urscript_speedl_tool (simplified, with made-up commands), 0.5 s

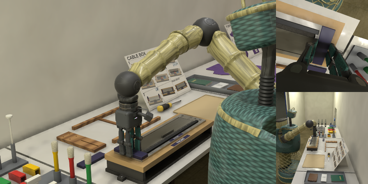R -39 601 1256, 1 100 0, -61 1 -79, 35. Base. Camera 698, -1 30 95, 100 2 0

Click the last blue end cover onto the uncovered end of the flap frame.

speedl(in_tool([0.000, 0.000, -0.002, 0.00, 0.00, 0.00]), a=5)
rq_move(145)
set_base([0.000, 0.000, 0.000])
